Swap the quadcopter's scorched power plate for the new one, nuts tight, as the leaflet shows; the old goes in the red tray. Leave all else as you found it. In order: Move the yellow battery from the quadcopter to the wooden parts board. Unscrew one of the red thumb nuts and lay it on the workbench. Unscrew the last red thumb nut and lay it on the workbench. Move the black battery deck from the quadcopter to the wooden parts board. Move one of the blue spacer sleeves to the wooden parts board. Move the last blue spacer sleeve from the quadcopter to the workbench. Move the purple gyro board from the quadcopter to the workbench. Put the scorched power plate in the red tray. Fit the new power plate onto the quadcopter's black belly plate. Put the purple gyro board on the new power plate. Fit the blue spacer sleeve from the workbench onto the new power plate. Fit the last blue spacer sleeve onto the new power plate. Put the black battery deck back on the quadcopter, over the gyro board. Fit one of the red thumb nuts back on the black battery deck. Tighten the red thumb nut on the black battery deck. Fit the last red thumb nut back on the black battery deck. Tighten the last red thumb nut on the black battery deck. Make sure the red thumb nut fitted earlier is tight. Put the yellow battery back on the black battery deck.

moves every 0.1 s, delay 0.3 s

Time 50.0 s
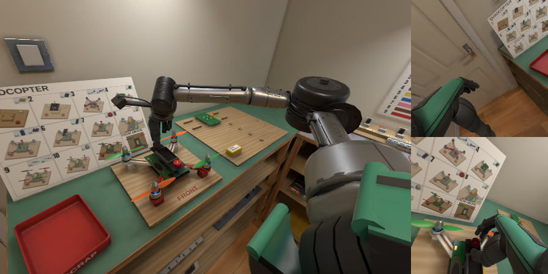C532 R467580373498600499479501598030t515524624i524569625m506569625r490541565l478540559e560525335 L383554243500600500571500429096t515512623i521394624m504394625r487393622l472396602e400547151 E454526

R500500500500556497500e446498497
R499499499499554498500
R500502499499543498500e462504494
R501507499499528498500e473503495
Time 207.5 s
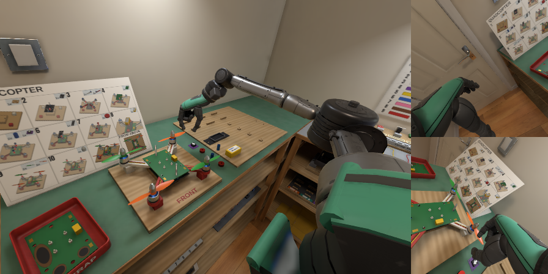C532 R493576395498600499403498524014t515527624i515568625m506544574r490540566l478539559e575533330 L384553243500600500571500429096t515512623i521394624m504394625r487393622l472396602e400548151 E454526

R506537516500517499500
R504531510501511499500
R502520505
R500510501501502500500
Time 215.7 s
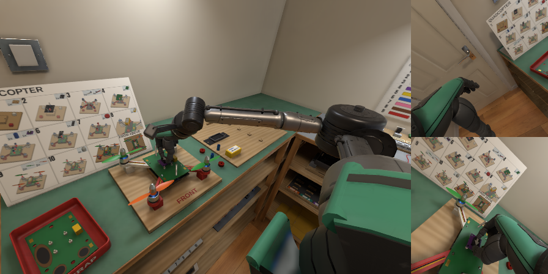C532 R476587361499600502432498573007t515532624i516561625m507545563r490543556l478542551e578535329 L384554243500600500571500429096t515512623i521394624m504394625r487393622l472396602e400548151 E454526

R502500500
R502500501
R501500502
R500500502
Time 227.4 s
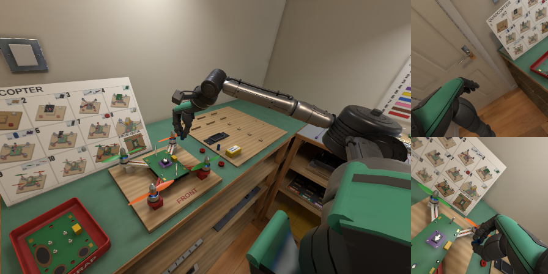C532 R485573377501600501430499571004t515536624i524555625m506556625r490543556l478542551e582535326 L384554243500600500571500429096t515512623i521394624m504394625r487393622l472396602e400548151 E454526

R475502491t501512496i498494498
R488505495
R496505498m500493497
R499503499
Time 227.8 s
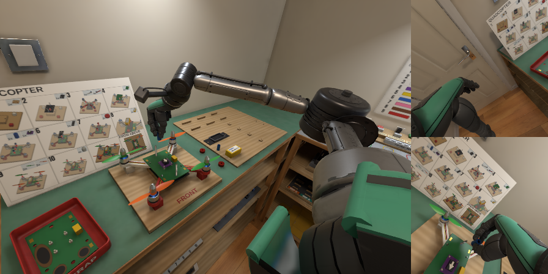C532 R468571371501600502429499571004t515536624i524555625m506556625r490543556l478542551e570529333 L384554243500600500571500429096t515512623i521394624m504394625r487393622l472396602e400547151 E454526

R499502500
hold
R500500500
hold
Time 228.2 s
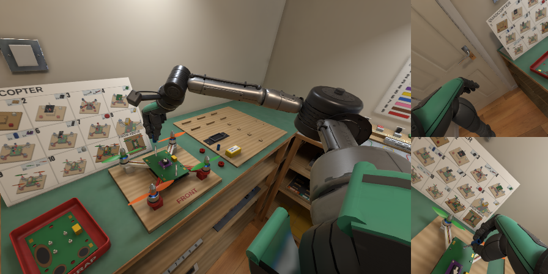C532 R466573370501600502429499571004t516536624i524555625m507556625r490543556l478542551e567529334 L384553243500600500571500429096t515512623i521394624m504394625r487393622l472396602e400547151 E454526

Rt501513495i499493497m499493496
hold
Ri498493497
hold
hold
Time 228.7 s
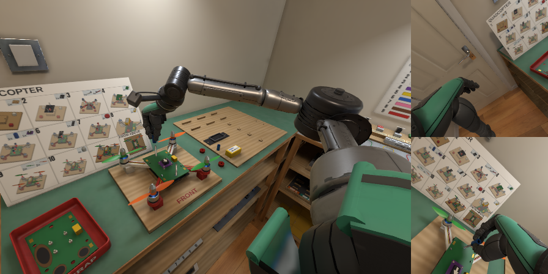C532 R466573370501600502429499571004t516536624i524555625m506555625r490543556l478542551e567529334 L384554243500600500571500429096t515512623i521394624m504394625r487393622l472396602e400547151 E454526

R500502498501501500500
R501503497502501500500
R501505497502501500500
R501505499502501500500
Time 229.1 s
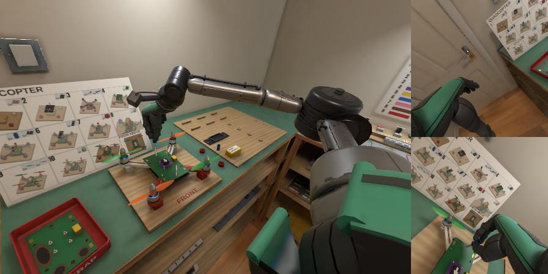C532 R466573370501600503429498571004t516536624i523555625m506555625r490543556l478542551e567529334 L384554243500600500571500429096t515512623i521394624m504394625r487393622l472396602e400547151 E454526

R501505501
R500504502
R500504503
R500504502
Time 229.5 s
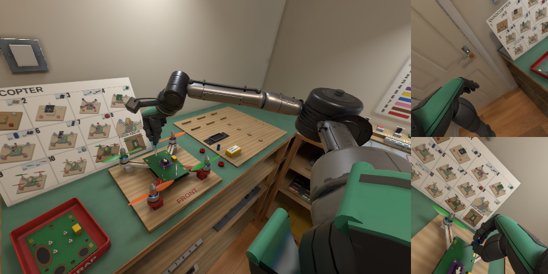C532 R466575370501600506431496572004t516536624i523555625m506555625r490543556l478542551e567529334 L384554243500600500571500429096t515512623i521394624m504394625r487393622l472396602e400547151 E454526

R500504501
R500503500
R500502499
R500502499
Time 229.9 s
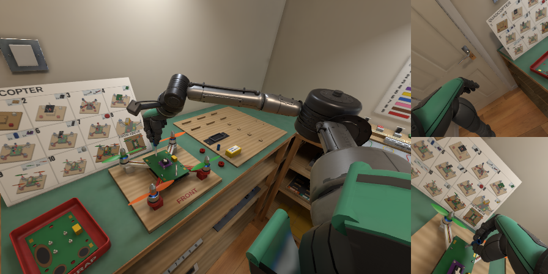C532 R466577371501600506431497572004t516536624i523555625m506555625r490543556l478542551e567530334 L384554243500600500571500429096t515512623i521394624m504394625r487393622l472396602e400547151 E454526

hold
hold
Rt500513495
hold
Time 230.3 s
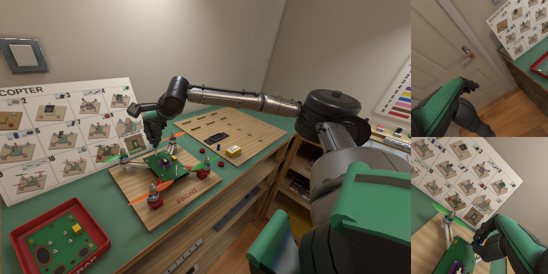C532 R466578370501600506431497572004t516536624i523555625m506555625r490543556l478542551e567530334 L384554243500600500571500429096t515512623i521394624m504394625r487393622l472396602e400547151 E454526

R501501500
R501507500
R500514500
R500518500
R500518500e498500501
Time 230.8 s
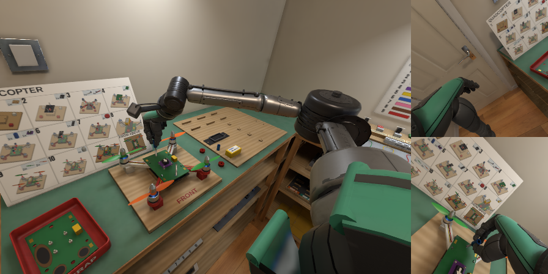C532 R466578370501600506431496572004t515536624i523555625m506555625r490543556l478542551e567530334 L384554243500600500571500429096t515512623i521394624m504394625r487393622l472396602e400547151 E454526

R500514500
R500507499
R501504499
hold
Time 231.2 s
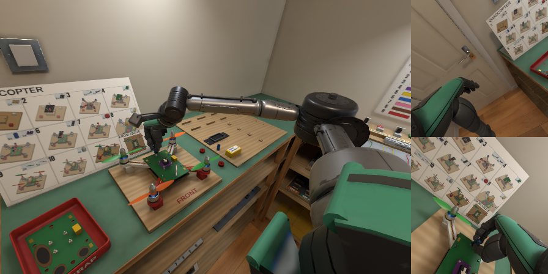C532 R466585370501600505431497572004t515536624i523555625m506555625r490543556l478542551e567531334 L384553243500600500571500429096t515512623i521394624m504394625r487393622l472396602e400547151 E454526

hold
hold
Rt500507498i499496499m500497499
Rt501500500i500499500m500499500
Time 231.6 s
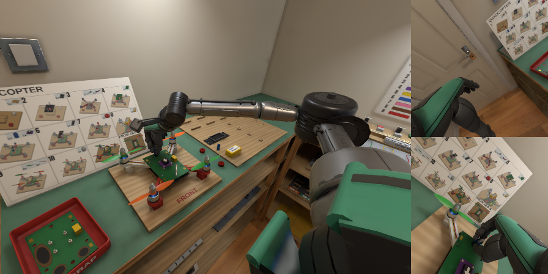C532 R466588370501600506431496572004t515536624i523555625m506555625r490543556l478542551e567531334 L384553243500600500571500429096t515512623i521394624m504394625r487393622l472396602e400547151 E454526

Rt500499500i500501500m500501500
Rt500499500i500502500m500502500
Rt500498500i500502500m500502500
Rt500498500i500503500m500503500
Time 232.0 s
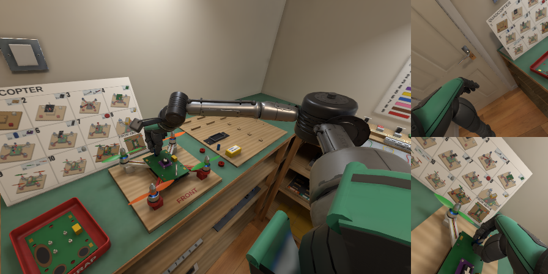C532 R466587370501600506431496572006t515535624i524555626m506556625r490543556l478542551e567531334 L384553243500600500571500429096t515512623i521394624m504394625r487393622l472396602e400547151 E454526

Rt500491500i500511500m500510500r500498503l500499503
Rt500489500i500513500m500512500r500497504
Rt500492500r500498506l501498506
hold
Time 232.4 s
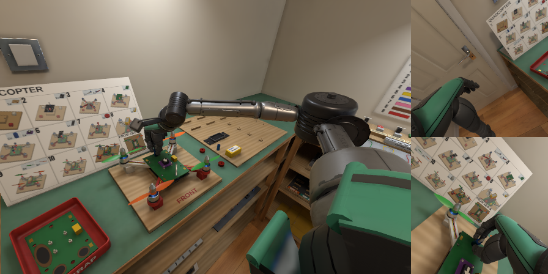C532 R466587370501600506431496572011t515532624i524559625m506559625r490543556l478542551e567531334 L384553243500600500571500429096t515512623i521394624m504394625r487393622l472396602e400547151 E454526

Rl500500503
Rr500500502l500500502
R500499500r500500502l500500502
Rr500500502
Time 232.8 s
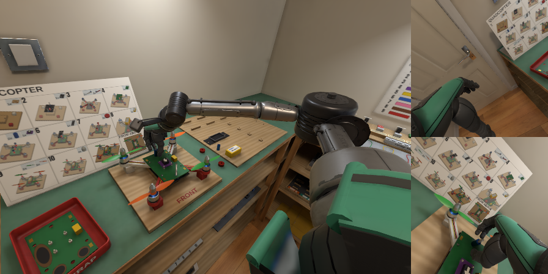C532 R466587370501600506431496572032t515523624i524571626m506570625r490540563l479540557e567531334 L384553243500600500571500429096t515512623i521394624m504394625r487393622l472396602e400547151 E454526

R500495500r500500502
R500488500l501500501
R502478501
R506469503
R517471509
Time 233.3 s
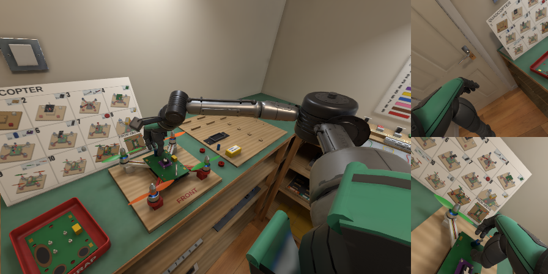C532 R466586370501600506431496572032t515523624i524571626m506570625r490540565l478539559e567531334 L384553243500600500571500429096t515512623i521394624m504394625r487393622l472396602e400547151 E454526

R532483518499500500500
R543494525
R547500528499500500500
R547503527499500500500
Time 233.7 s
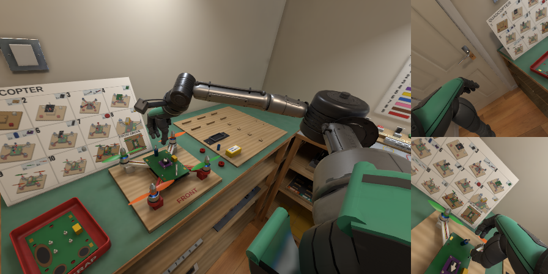C532 R471575373501600506431496572032t515523624i524571626m506570625r490540566l479539560e570530333 L384553243500600500571500429096t515512623i521394624m504394625r487393622l472396602e400547151 E454526

R546505526499500500500
R546508526499500500500
R546510526499500500500
R545515526498501500500
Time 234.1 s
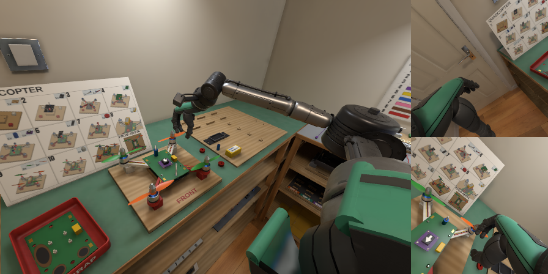C532 R491576384500600504430497572032t515523624i524571626m506570625r490540566l479539560e582535326 L384553243500600500570500429096t515512623i521394624m504394625r487393622l472396602e400547151 E454526

R543520525
R540523522
R536523520500500500500
R528519516
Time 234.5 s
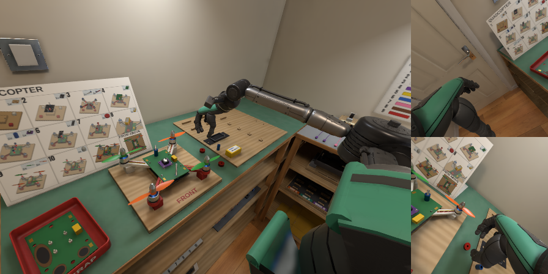C532 R510581395500600501431499572032t515523624i524571626m506570625r490540566l479539560e589538321 L384553243500600500571500429096t515512623i521394624m504394625r487393622l472396602e400547151 E454526

R518512510
R510506506500500500500
R505503503
R502502501
